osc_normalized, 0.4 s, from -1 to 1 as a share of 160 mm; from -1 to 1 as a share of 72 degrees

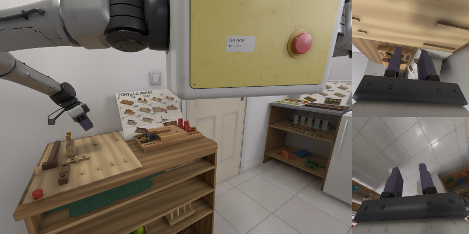R 390 -381 277, 1 0 -100, 100 -6 1, 35. L 416 492 144, 15 -38 -91, 93 36 0, 34. Base. Camera -349 197 367, 95 -15 -26, -16 -99 -2

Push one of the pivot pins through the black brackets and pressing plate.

[0.000, 0.000, 0.000, 0.000, 0.000, 0.000, 0.26, -0.122, 0.501, 0.009, -0.037, -0.017, -0.002, 0.28, 0.000, 0.000, 0.000]
